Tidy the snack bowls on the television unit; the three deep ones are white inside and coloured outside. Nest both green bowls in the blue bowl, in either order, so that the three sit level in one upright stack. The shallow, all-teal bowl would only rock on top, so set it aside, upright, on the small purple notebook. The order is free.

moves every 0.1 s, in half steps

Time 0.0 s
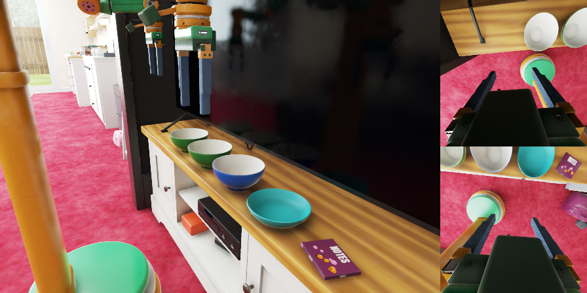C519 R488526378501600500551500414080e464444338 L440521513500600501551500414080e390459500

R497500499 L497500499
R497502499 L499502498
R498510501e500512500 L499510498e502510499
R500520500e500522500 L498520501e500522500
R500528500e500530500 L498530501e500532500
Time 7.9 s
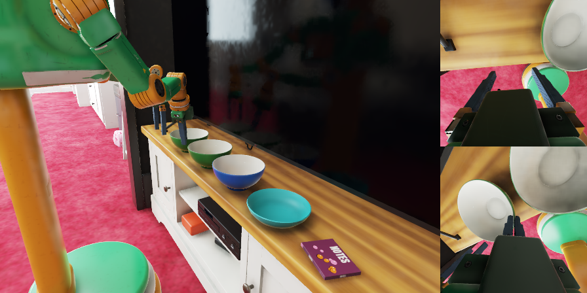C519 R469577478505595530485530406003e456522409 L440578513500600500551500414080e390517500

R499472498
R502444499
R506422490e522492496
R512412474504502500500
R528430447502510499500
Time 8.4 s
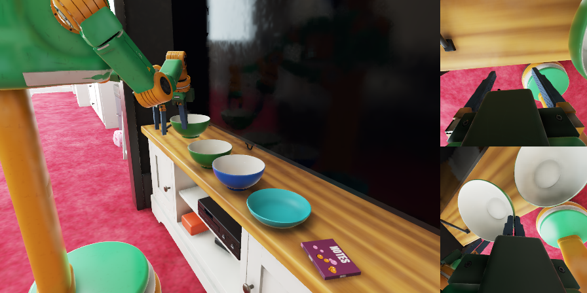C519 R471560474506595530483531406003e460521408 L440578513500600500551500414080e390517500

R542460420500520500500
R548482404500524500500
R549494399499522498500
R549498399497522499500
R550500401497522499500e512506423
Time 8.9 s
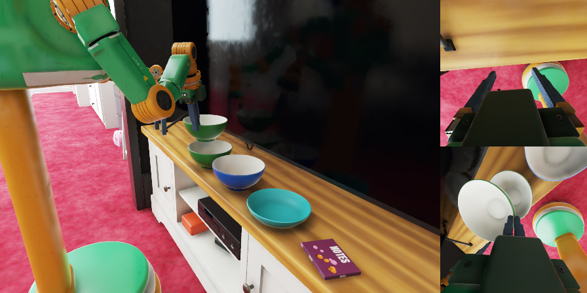C519 R484557447511595529463531412003e464527390 L440578513500600500551500414080e390517500

R550498401499522498500e522494412
R551496398499522498500e530478399
R551496398499522498500e528466396
R549496399499522498500e510466404
R547496407499520498500e496472422
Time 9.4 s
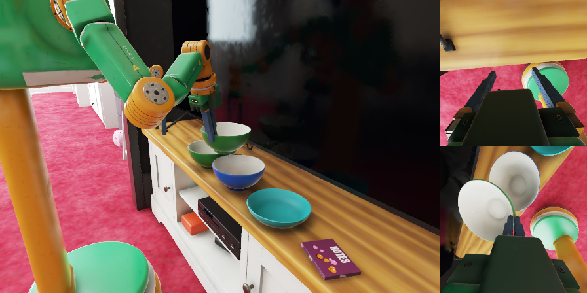C519 R498557420517595526447531421003e469521364 L440578513500600500551500414080e390517500

R542496416499518498500
R533496435499516498500
R523498456498512496500
R511498477
hold
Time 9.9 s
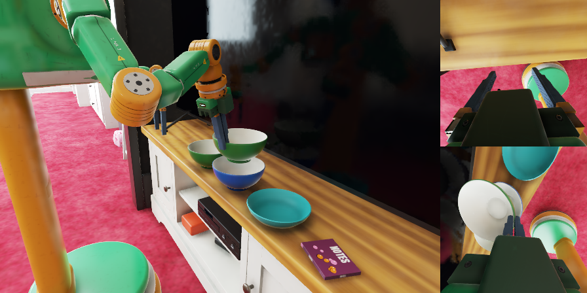C519 R504557408520595523439530427003e466517353 L440578513500600500551500414080e390517500

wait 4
R498498501
hold
R498496501
hold
hold
R497520499504500498500
R497542499
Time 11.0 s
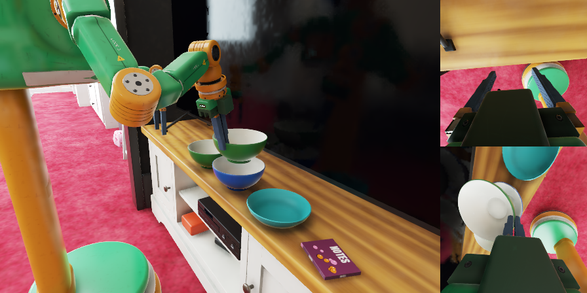C519 R504559408520595524439531427003e465517352 L440578513500600500551500414080e390517500

R499550498503500501500
R500550500
R497542499
R497528499
R497516499
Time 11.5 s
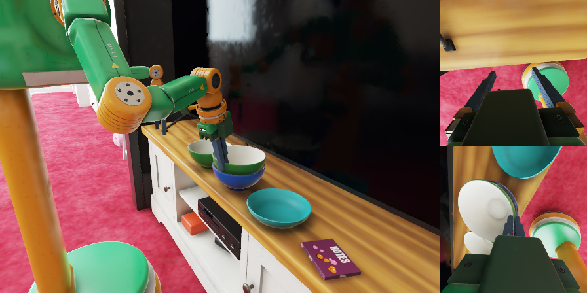C519 R504571408519595524439531427003e461520353 L440578513500600501551500414080e390517500

R500510500502500499521
hold
hold
R497502499
hold
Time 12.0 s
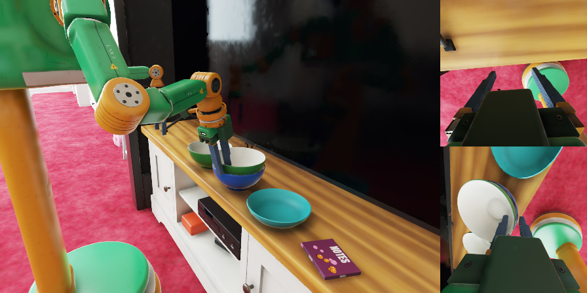C519 R504573408519595525439531427024e461521353 L440578513500600500551500414080e390517500

hold
hold
R495476494
R489452490500500500504
R480446501498498501500
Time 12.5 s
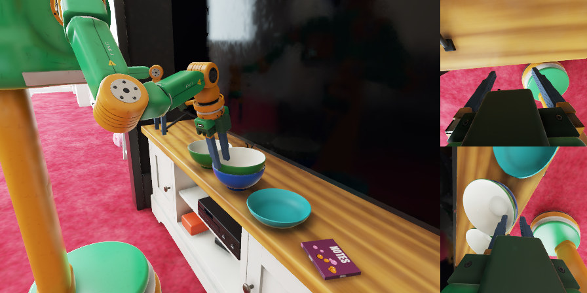C519 R502566407519595525439532427028e461519351 L440578513500600501551500414080e390517500

R473452517498496501500
R462478547500492500500
R456506574500488500500
R453518587500486500500
R453520587500486500500
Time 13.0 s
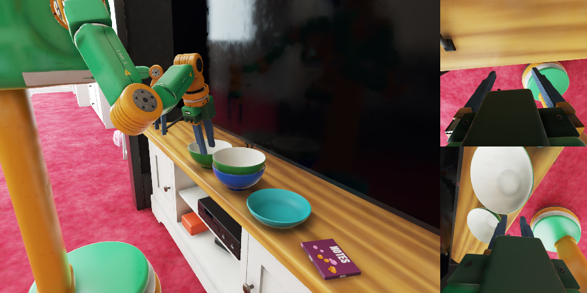C519 R492564424518595525447531421028e464524361 L440578513500600501551500414080e390517500

R455518583501488502500
R459516577501490502500
R466512558502490499500
R477508540
R489504519503496501500
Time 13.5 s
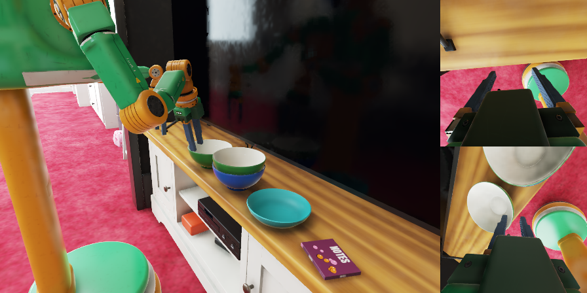C519 R484568440516595526453531417028e463528377 L440578513500600501551500414080e390517500

R496500506
hold
R499500498
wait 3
R501500497
hold
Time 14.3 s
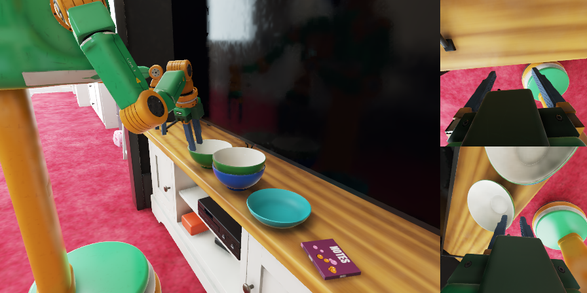C519 R484567440515595527453531417028e463528377 L440578513500600500551500414080e390517500

hold
hold
R502522504
R504544509
R507546510
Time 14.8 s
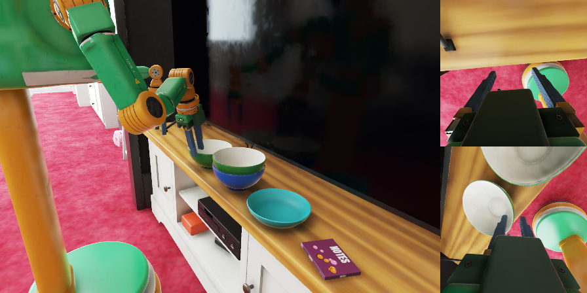C519 R485574442515595526453530417028e462529377 L440578513500600500551500414080e390517500

R504538509
R502522504e501500502
R500508500e504498498
Re502498499
R499500498500500500472
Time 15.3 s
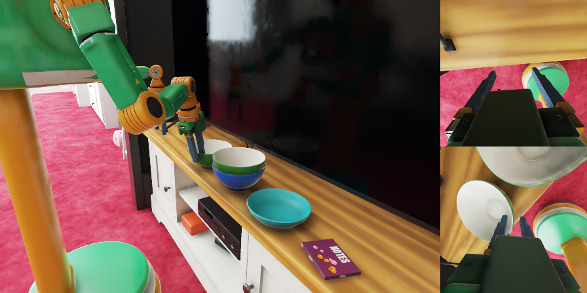C519 R485578443515595527453531417028e461529378 L440578513500600500551500414080e390517500

hold
hold
hold
hold
hold
R498476501
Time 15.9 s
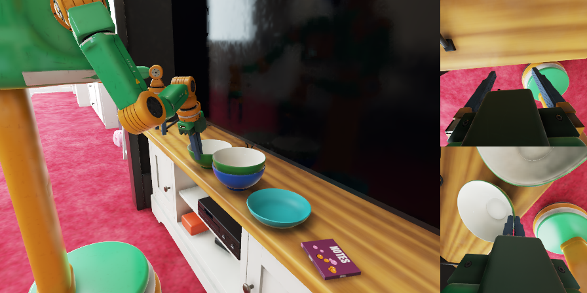C519 R485578443515595527453531417003e461529378 L440578513500600500551500414080e390517500

R500448500
R503422501
R503410496
R514410478e539476499
R528422456e555462467
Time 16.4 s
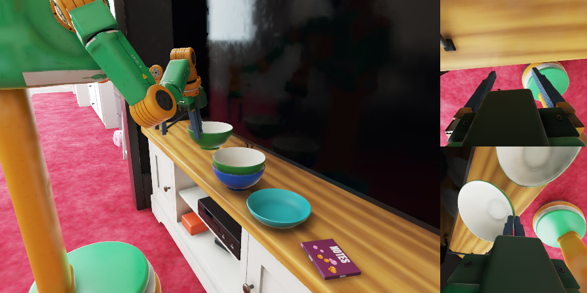C519 R486558441515595526453530417003e468525380 L440578513500600500551500414080e390517500

R542452434e551452431
R550478419e532452409
R553490411501502497500
R553494411
R549496417
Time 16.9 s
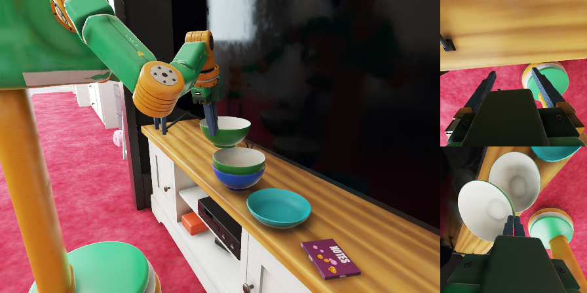C519 R499552419514595527453531417003e474513358 L440578513500600500551500414080e390517500

R544494426
R533494444
R522496463
R511496481
R504496494
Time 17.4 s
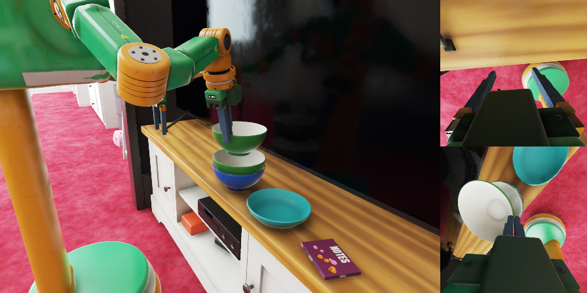C519 R506552406514595526453530417003e472507348 L440578513500600500551500414080e390517500

hold
hold
R498498501504500498500
hold
R497508499
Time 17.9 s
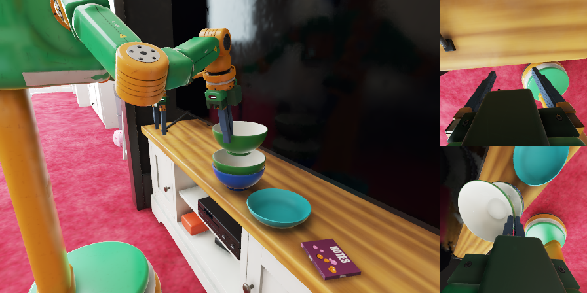C519 R507552406515595527453531417003e471507347 L440578513500600501551500414080e390517500

R499526498
R499542498
R499548498502500499500
R498542496
R498530496502500499500
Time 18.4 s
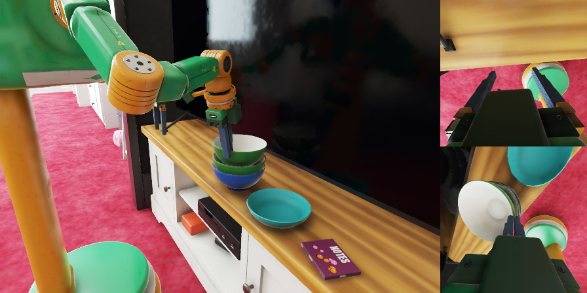C519 R507563405514595527453531417003e468511347 L440578513500600501551500414080e390517500

R497518499
R498512501
R498506501502500499521
R498502501
hold
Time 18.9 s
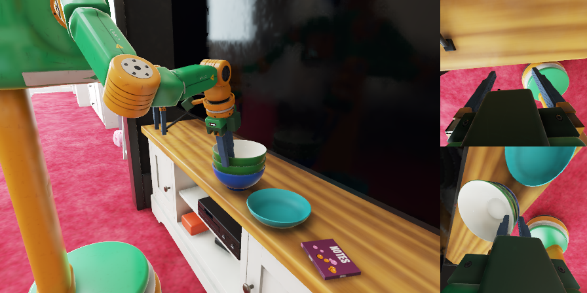C519 R507566406515595528453531417024e467512348 L440578513500600501551500414080e390517500

hold
hold
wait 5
R495474494
R492452484
R496452469500504500500
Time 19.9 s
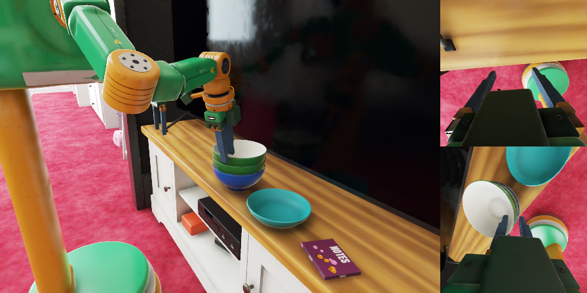C519 R506561404515595528453532418024e467509345 L440578513500600500551500414080e390517500

R504466454502510499500
R520502440503516496500
R533538429505522496500
R537552420504524494500
R537554418503526492500
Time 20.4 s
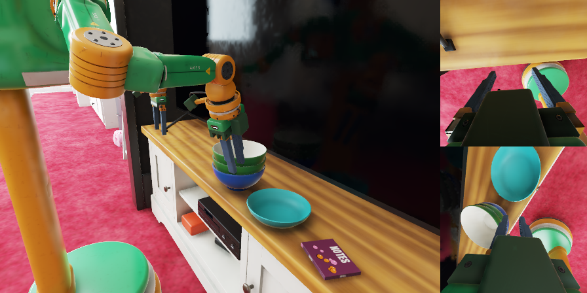C519 R512564387522593529441536427024e460503337 L440578513500600500551500414080e390517500

R536552421501526493500
R534548426502522495500
R525538441500518496500
R516526459498514496500
R508514479
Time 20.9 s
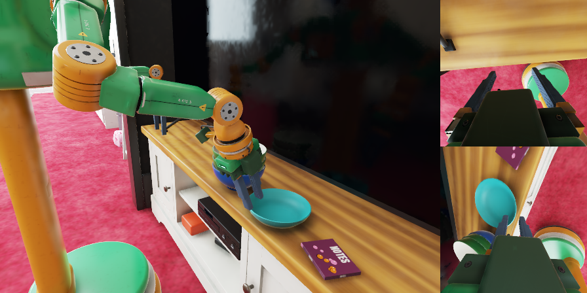C519 R520576371530591527431540440024e455507337 L440578512500600501551500414080e390517500

hold
hold
hold
R504514503
R508530507
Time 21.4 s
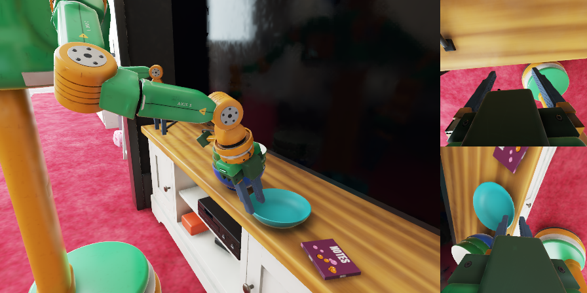C519 R520578370530592526430540440024e456508338 L440578512500600501551500414080e390517500

R509538509
R509538509
R508532507501502497500
R503526507
R500514504
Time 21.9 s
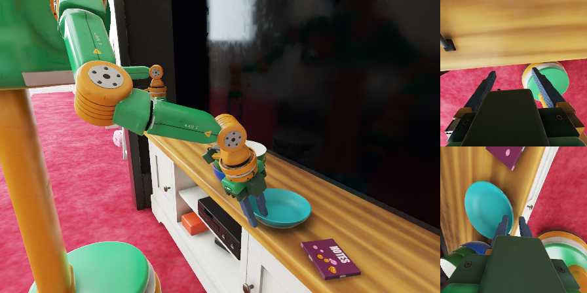C519 R523587373531591527430541441024e458514344 L440578512500600501551500414080e390517500

R500502500
hold
R500500500500500500476
R498500501
hold
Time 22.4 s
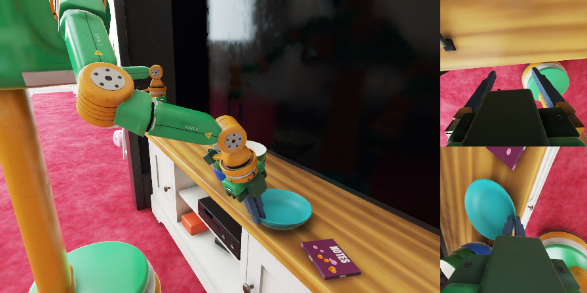C519 R523587373531591526431541441004e458515344 L440578513500600501551500414080e390517500

hold
hold
hold
R500478496
R502456490
R508452485500510500500
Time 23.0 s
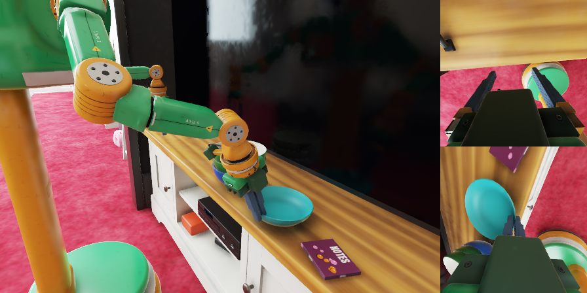C519 R523583372531592526430540441004e458512342 L440578512500600501551500414080e390517500

R512462479500520500500
R511476477501528497500
R511486477501534497500
R510492475502534499500
R510494475502534499500
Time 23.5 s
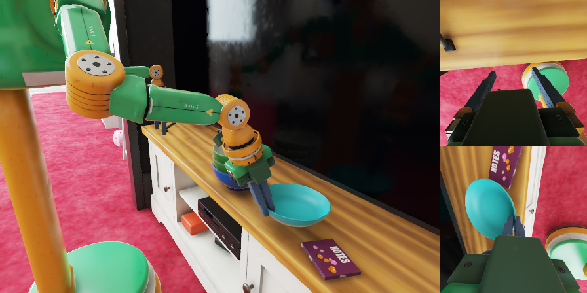C519 R527578365536592517417540462004e457510340 L440578512500600501551500414080e390517500

R510494475499532498500e500500500
R509496478499526498500
R506496484499520498500
R503498488500514500500
R501498493502506499500
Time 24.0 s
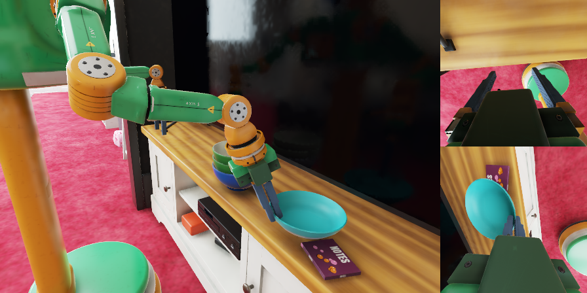C519 R529577360539592507410540483004e458511340 L440578512500600501551500414080e390517500

R499498498501502497500
hold
hold
R512502479499500498500
R525506455
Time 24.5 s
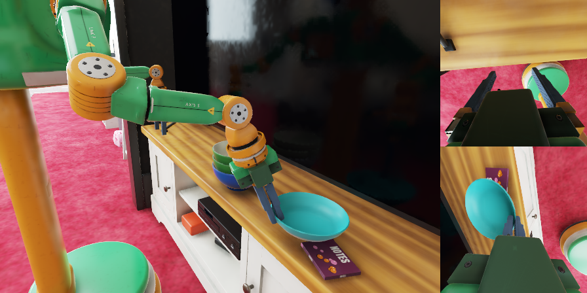C519 R530578358540592507410540483004e458511341 L440578513500600501551500414080e390517500

R533512438496500497500
R533516435
R521522457496502497500
R508528480
R501522493
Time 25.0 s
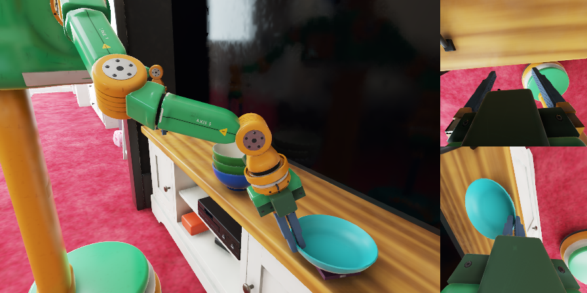C519 R537584346539592506410540483004e464512346 L440578512500600501551500414080e390517500

R499514498499500498517
hold
hold
R498500501
hold
hold
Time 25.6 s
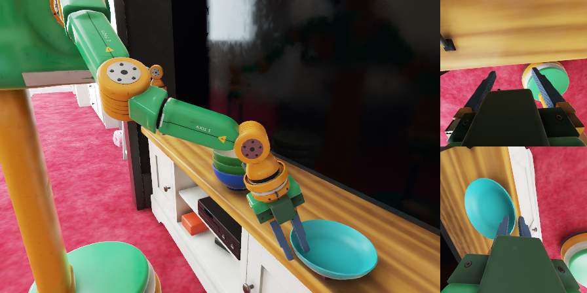C519 R537586346540591506410540483021e465513347 L440578512500600501551500414080e390517500

R490476498
R479452499500500500529
R473440499
R472434498
R475426499501498502500
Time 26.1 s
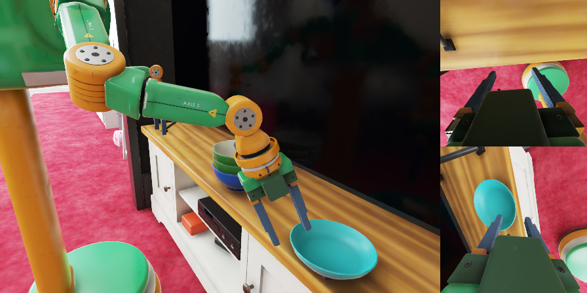C519 R532574345540591505410541483050e458506338 L440578512500600501551500414080e390517500

R477426498
R481440498
R486458498
R493478499
hold
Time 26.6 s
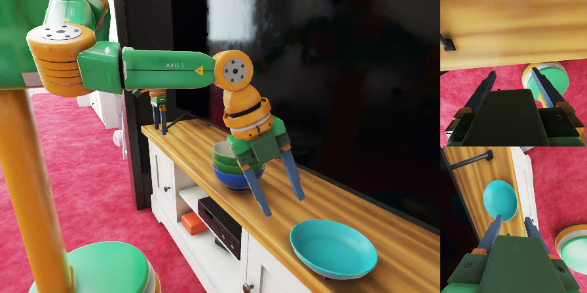C519 R528560344540592506410540483050e453502333 L440578512500600501551500414080e390517500

R498498501
hold
hold
hold
hold
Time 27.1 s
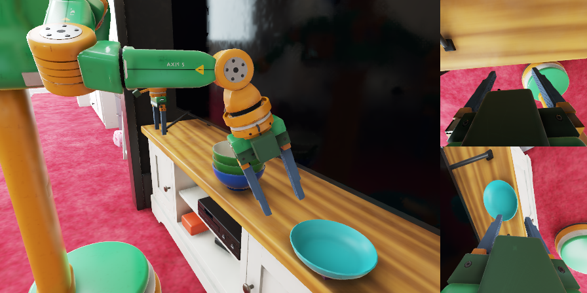C519 R528560344540592506410540483050e453502333 L440578512500600501551500414080e390517500

hold
hold
hold
hold
hold
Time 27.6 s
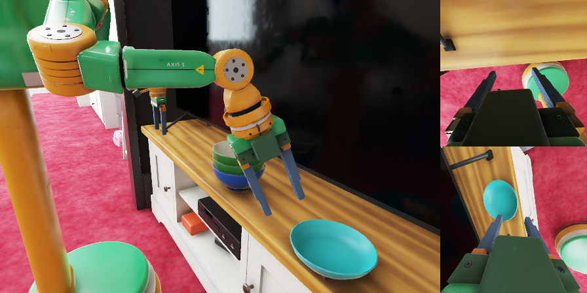C519 R528560344540592506410540483050e453502333 L440578512500600501551500414080e390517500

done
